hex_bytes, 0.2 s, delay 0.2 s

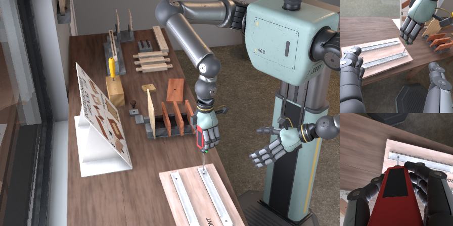R 107 1031 1377, 0 100 1, 52 1 -86, 36, tips 0 -25 144, 23 24 147, 0 29 146, -23 27 147. L 284 954 1253, -84 48 26, 24 -12 96, 126, tips 0 76 145, 23 -74 147, 0 -74 147, -23 -74 147. Base. Camera 1204, -1 55 84, 100 2 0

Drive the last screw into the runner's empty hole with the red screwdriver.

8007FE827800800800D52800800800800800800800800800800800800800800800800800800000800800800800800800800800800800800800800800800
